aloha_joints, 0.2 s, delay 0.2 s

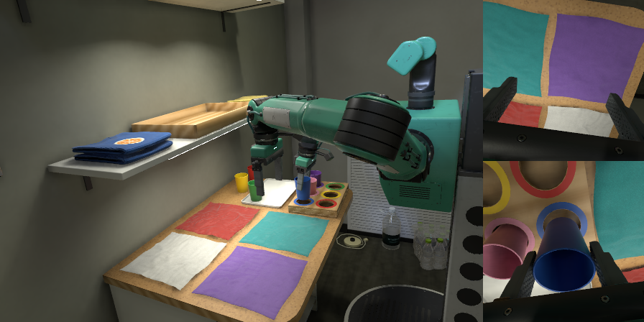R joints 89 14 -87 116 -99 95 -79, 444 38 111, 17 0 -99, -1 100 0, 63. L joints 0 114 16 124 118 -88 37, 398 404 259, 0 0 -100, 0 100 0, 110. Torso joints 492. Base. Camera -3 1168 601, 52 -80 -30, -85 -51 -10
[-0.003, 1.996, 0.271, 2.169, 2.068, -1.538, 0.650, 1.00, 1.557, 0.249, -1.515, 2.030, -1.732, 1.656, -1.378, 0.57, 0.492, 0.000, 0.000, 0.000]

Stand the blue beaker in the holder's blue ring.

[-0.002, 1.996, 0.271, 2.169, 2.068, -1.538, 0.650, 1.00, 1.553, 0.251, -1.520, 2.031, -1.737, 1.653, -1.378, 0.55, 0.492, 0.000, 0.000, 0.000]
